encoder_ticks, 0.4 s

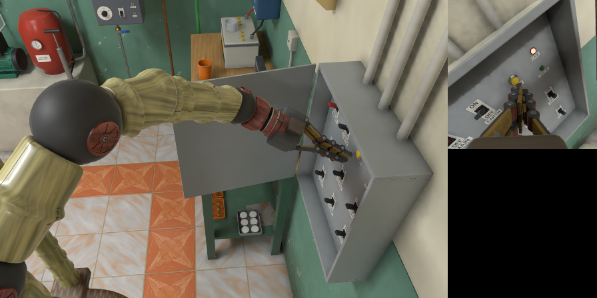R joints -49 0 49 76 -82 56 147, 644 359 1393, 87 -25 -42, -44 -77 -46, 0. Torso joints 445. Camera 333 -201 2007, 4 70 -71, 100 -7 -2
1490,2044,2609,2911,1120,2687,3725,0,445

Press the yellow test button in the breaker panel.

1517,2078,2600,2877,1111,2663,3712,0,445
